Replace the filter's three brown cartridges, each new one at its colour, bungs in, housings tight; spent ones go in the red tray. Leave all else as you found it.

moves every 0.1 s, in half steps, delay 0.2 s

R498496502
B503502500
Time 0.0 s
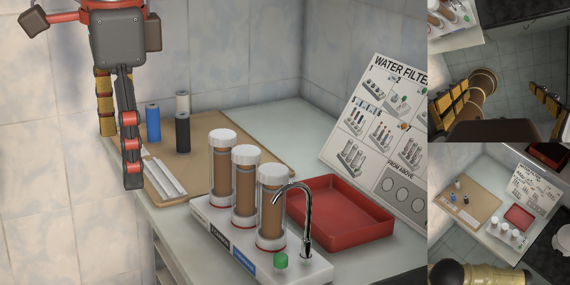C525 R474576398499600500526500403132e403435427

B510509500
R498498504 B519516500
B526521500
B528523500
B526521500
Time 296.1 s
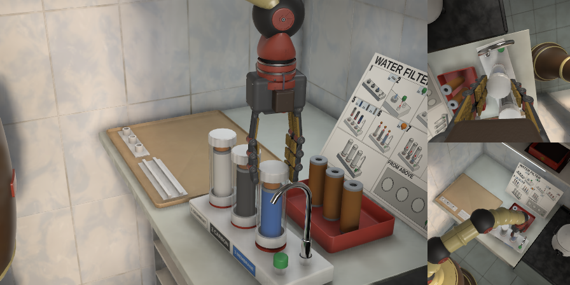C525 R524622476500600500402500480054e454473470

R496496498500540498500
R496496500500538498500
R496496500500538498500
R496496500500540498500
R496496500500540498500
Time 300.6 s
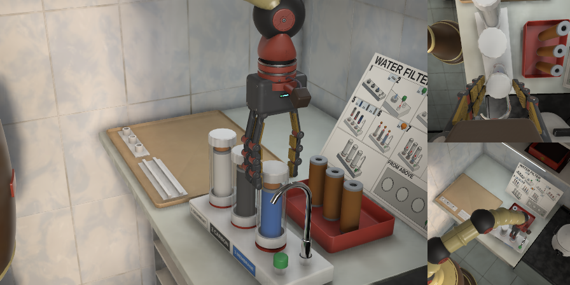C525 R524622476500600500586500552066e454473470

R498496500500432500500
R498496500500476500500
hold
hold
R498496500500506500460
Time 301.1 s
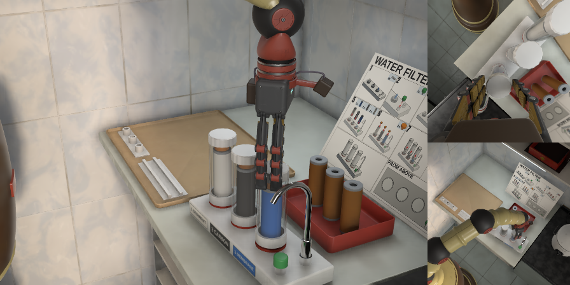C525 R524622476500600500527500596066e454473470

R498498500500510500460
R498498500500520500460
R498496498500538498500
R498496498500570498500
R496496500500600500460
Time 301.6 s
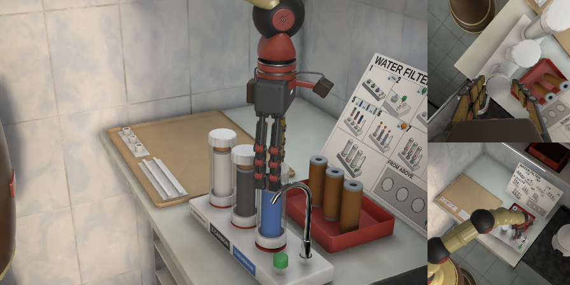C525 R524622477499600500535500594066e454473470

R496498500500616500460
R498498500502620500490
R498498500502618500490
R498498500500618500490
R498498500500620500500
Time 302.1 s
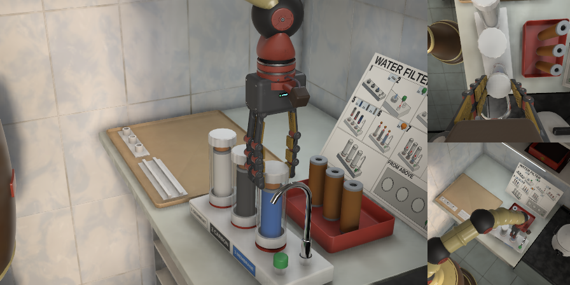C525 R524622476500600500595500531054e454473470

R498498500502620500500
R498498500502618500500
R498498500502618500500
R498498500502618500500
R498498500502614500500
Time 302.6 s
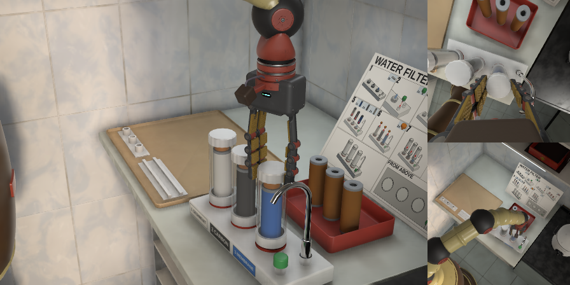C525 R524622476500600500570500428054e454473470

R498498500502586500500
R498498500502556500500
R498498500502542498500
R498498500502540498500
R498498498502540500500
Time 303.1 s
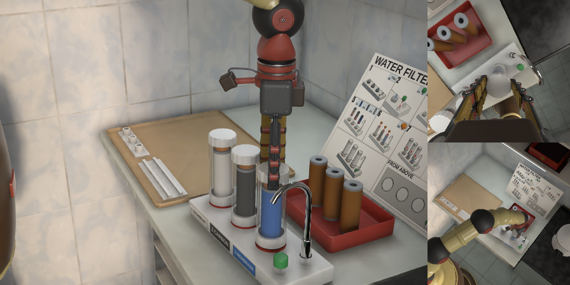C525 R524622476500600499490499401054e454473470

R498498498502540500500
R498498498502538498500
R498498498502538498500
R498498500502540498500
R498498498502540498500
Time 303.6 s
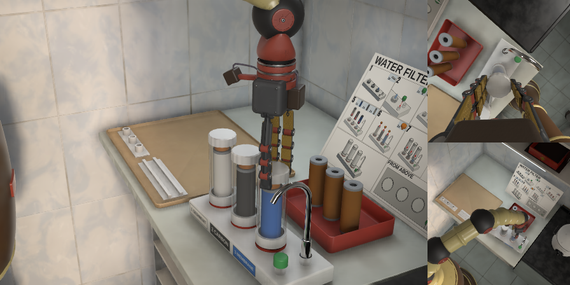C525 R524622476500600500454499411054e454473470

R498498498502538498500
R498498498502538498500
R498498498502540498500
R498498498502540498500
R498498498502540498500
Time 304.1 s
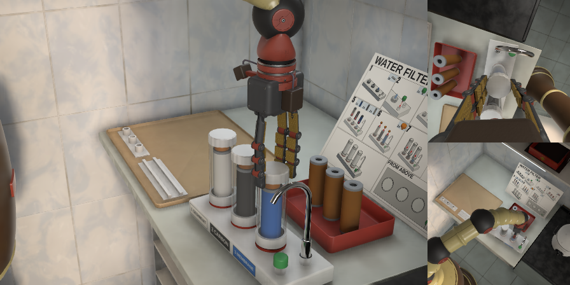C525 R524622476499600500425499434054e454473470

R498498498500538498500
R498498498500538498500
R498498498500540498500
R498498498500540498500
R496498498500538498500
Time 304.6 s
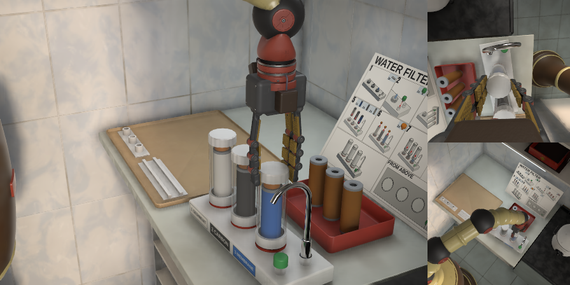C525 R524622476499600500406499465054e455473470

R496498498500538498500
R496498498500540498500
R496498498500540498500
R496498498500538498500
R496498498500538498500
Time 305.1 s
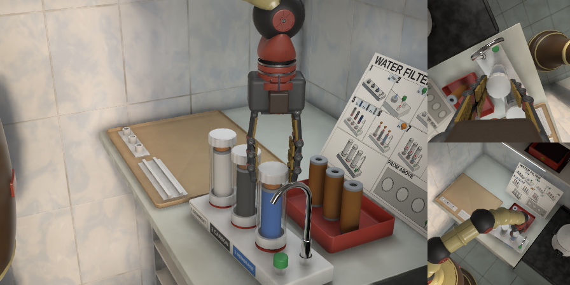C525 R524622477499600500400499502054e454473470

R496498498500540498500
R496498498500540498500
R496498498500538498500
R496498498500538498500
R496498498500540498500
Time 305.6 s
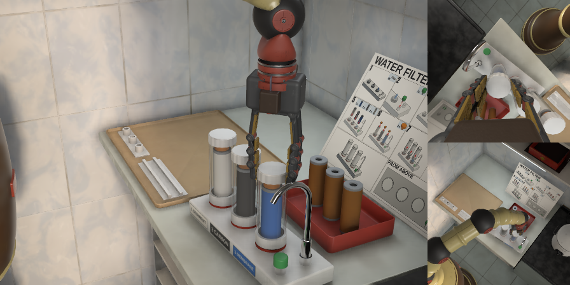C525 R524622477499600500408499538054e454473470

R496498498500540498500
R496498498498538500500
R496498500498538500500
R496498500498540500500
R496498500500540500500
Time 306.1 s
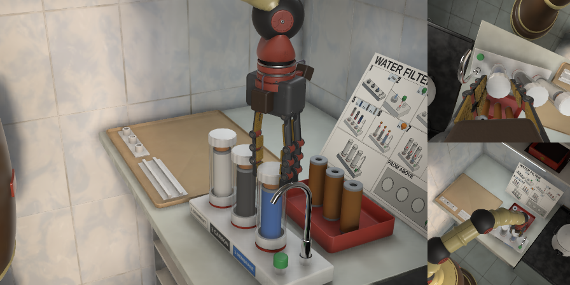C525 R524622477500600500427500569054e454473470

R496498498500536500500
R496498498500522500500
hold
hold
R496498500500496500514
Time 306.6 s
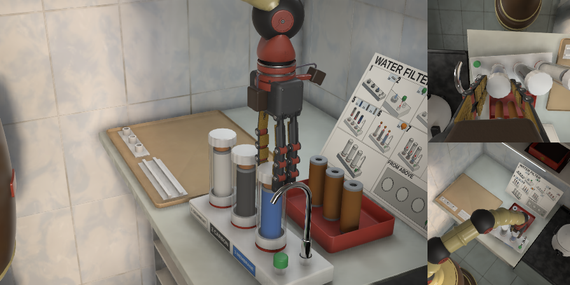C525 R524622477500600500453500588054e454473470

R496498500500490500512
R496498500498476500500
R496498500498456500500
R500496500500428500500
R500496500500402500500
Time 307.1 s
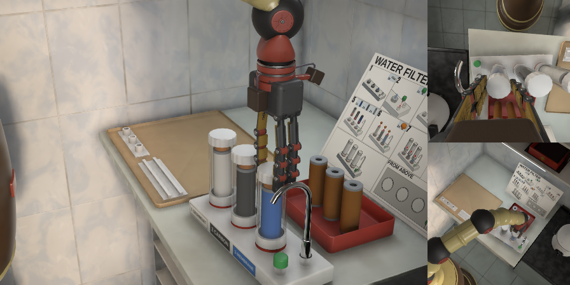C525 R524622476500600500446500584058e454473470

R498496498500392500500
R496496498500390500500
R498496498500390500500
R498496500500390500500
R498496500500390500500
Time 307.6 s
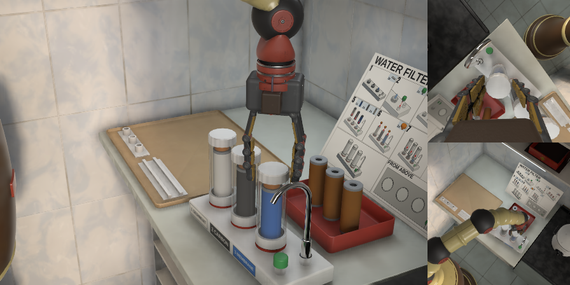C525 R524622476500600500401500514066e454473470

R498496498500390500500
R498498498500390500500
R498498500500390500500
R498496500500390500500
R498496498500390500500
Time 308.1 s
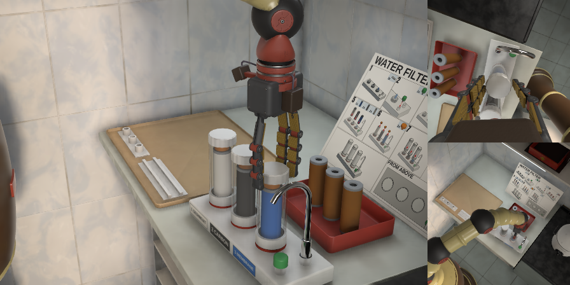C525 R524622476500600500438500422066e454473470

R498496498500390500500
R498496500500390500500
R500496500500390500500
R498498500500390500500
R498498500500390498500
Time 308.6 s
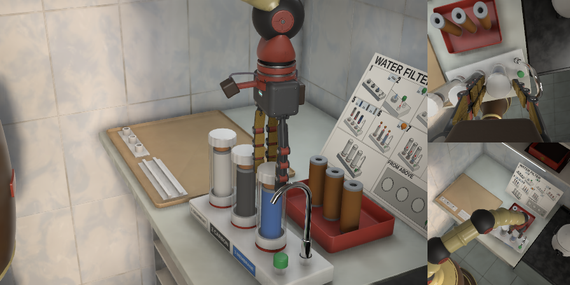C525 R524622476500600500535500406066e455473470

R498496500500390498500
R498496500500390500500
R498496500500390500500
R498498500500390498500
R498496500500398498500
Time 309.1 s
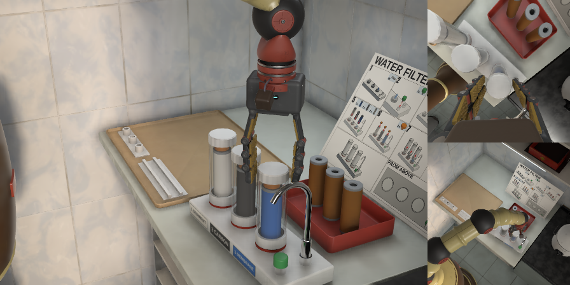C525 R524622476500600500598500483066e455474470

R496496500498436500500
R498496500
R498498500500498500500
hold
hold
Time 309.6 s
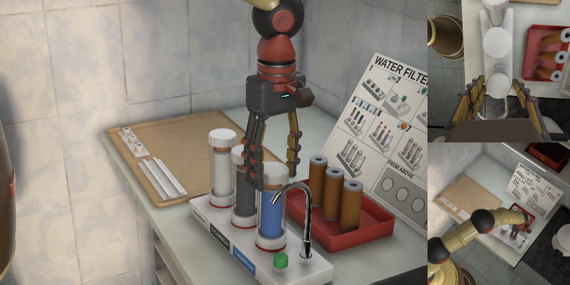C525 R524622476500600499587501550066e455474470

R498496498500504500460
R498496498500510500460
R498496500500522500460
R498496500500536500500
R498496500500568500460
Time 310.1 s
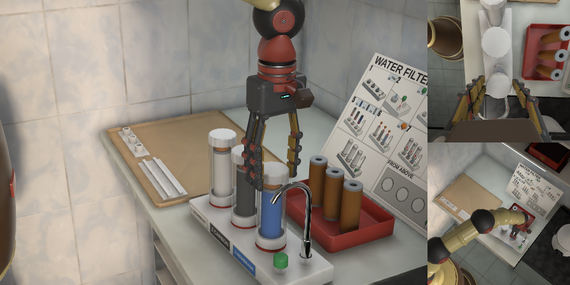C525 R524622476500600500588501547066e455474470

R498498500500598498460
R498498498500612498490
R498498498500614500490
R498498498502614500490
R498498498502614498500
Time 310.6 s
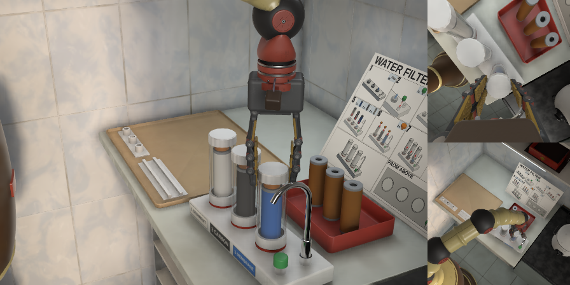C525 R524622476500600500598500479055e455474470

R498498498500614500500
R498498498500614500500
R498498498500614500500
R498498498500614500500
R498498498500614500500
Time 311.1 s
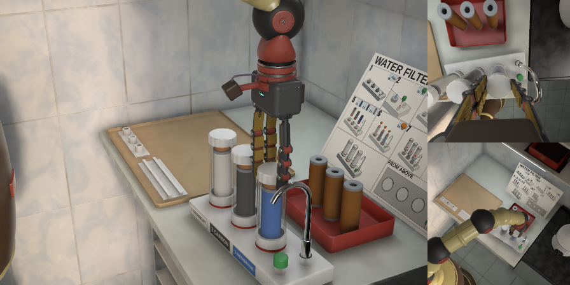C525 R524622476500600500529500404054e455474470

R498498498500606500500
R498498498500570498500
R498498498500532498500
R498498498500512500500
R498498498500508500500
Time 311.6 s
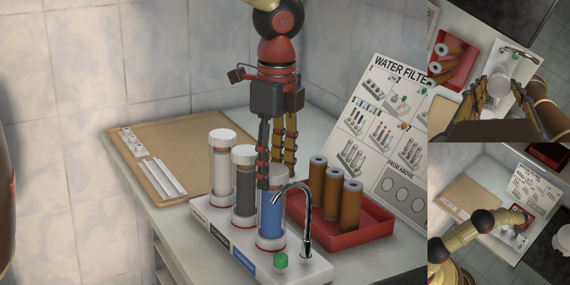C525 R524623476500600500440500420054e455474470

R498498498500508500500
R498498498500508500500
R498498498500510500500
R498498498500510500500
R498498498500508500500
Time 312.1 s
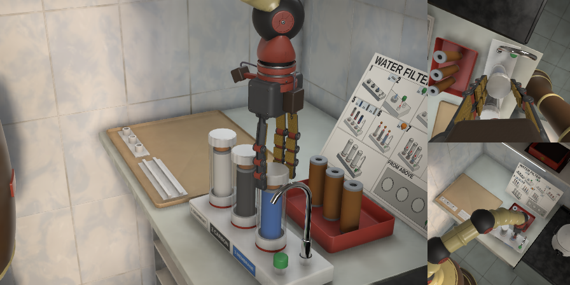C525 R524623476500600500433500426054e455474470

R498498498500508500500
R498498498500510500500
R498498498500510498500
R498498498500516498500
R498498498500524500500
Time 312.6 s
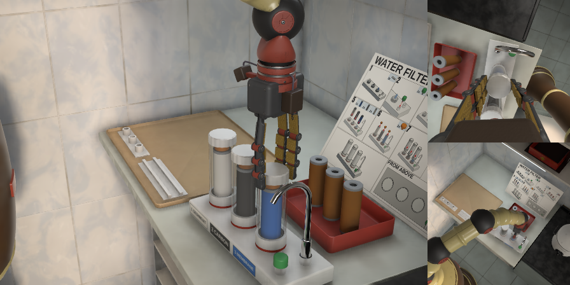C525 R524623476500600500426500432054e455474470

R498498498500526500500
R498498498500526498500
R498498498500526498500
R498498498500526498500
R498498498500520498500
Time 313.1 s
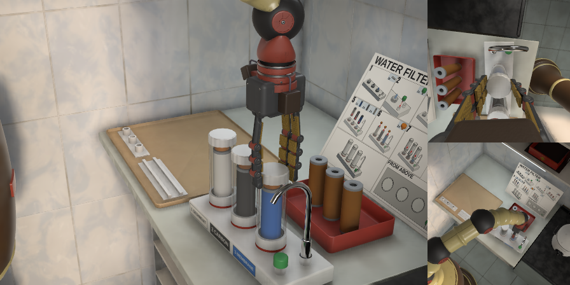C525 R524623476500600500414500448054e455474470

R498496498500498500500
hold
hold
hold
hold
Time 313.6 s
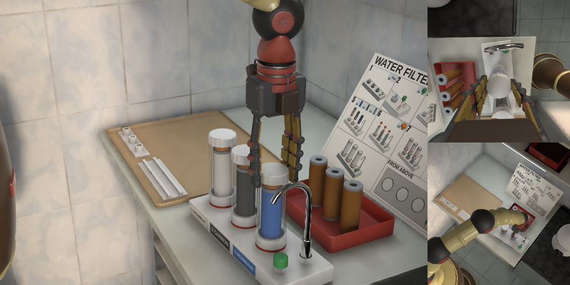C525 R524623476500600500410500457054e455474470

R498496498500508500500
R498496498500518498500
R498496498500516498500
hold
hold
R498496498500506498514
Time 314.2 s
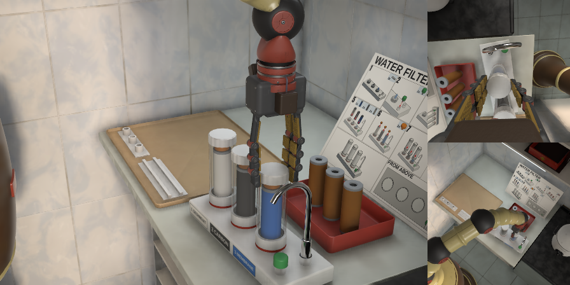C525 R524623476500600500408500462054e455474470

hold
hold
hold
hold
hold
R498494502
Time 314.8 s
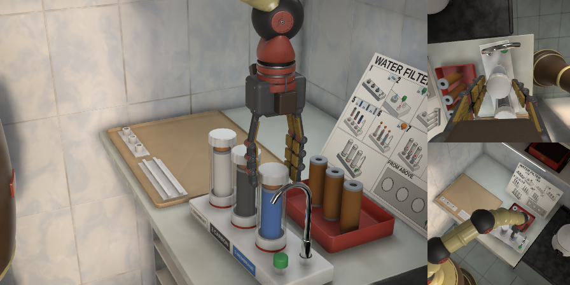C525 R524622476500600500407500464068e454474470

R498478500
R496456500
R494428498
R486412495
R473412484
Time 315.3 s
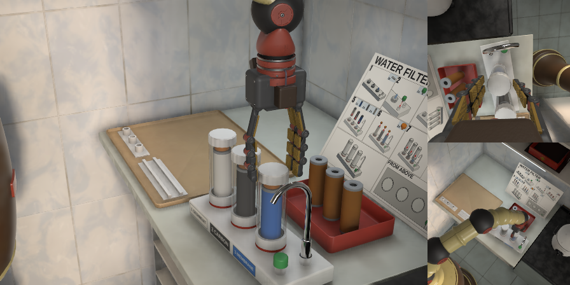C525 R524618476501600500407501464068e453471470

R456424475
R440432466
R436436462
R444450468
R459466477
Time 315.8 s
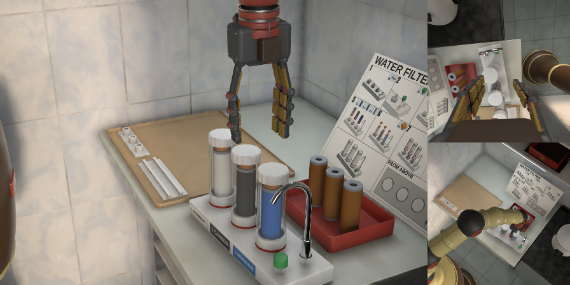C525 R515598472501600500407501464068e439454467

R479484489
hold
hold
R498496500
hold
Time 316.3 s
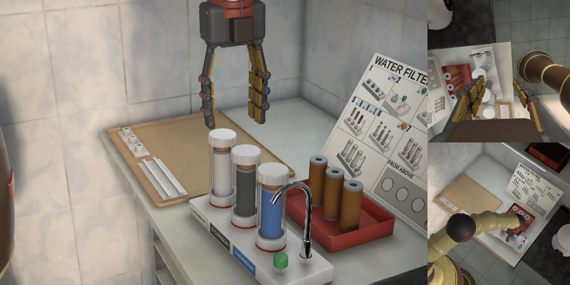C525 R507590467501600500407501464068e431447464

hold
R494496498
R496496498
hold
R498496500
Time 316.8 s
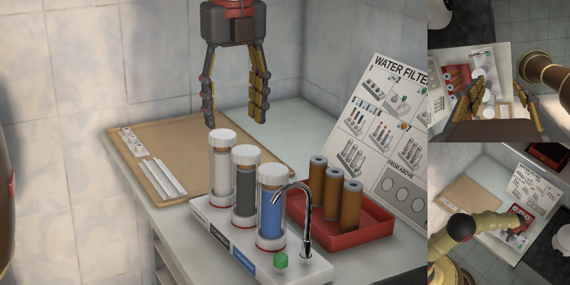C525 R506590467500600500407500464068e430447464

hold
hold
hold
hold
hold
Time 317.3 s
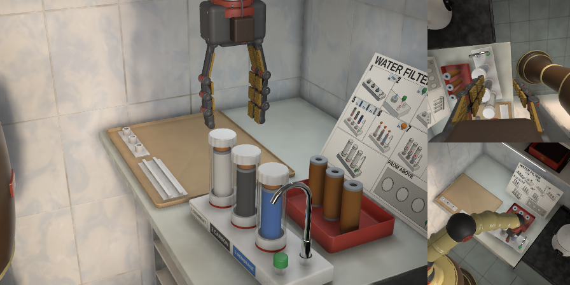C525 R506590466500600500407500464068e430447464

hold
hold
hold
hold
hold
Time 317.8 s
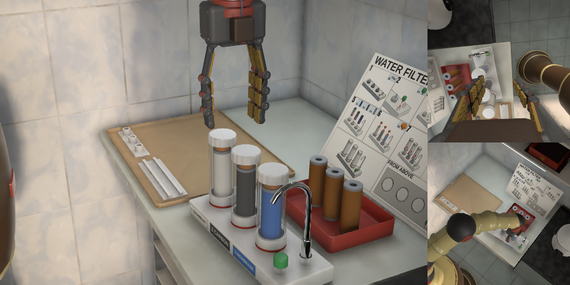C525 R506590466500600500407500464068e430447464

done
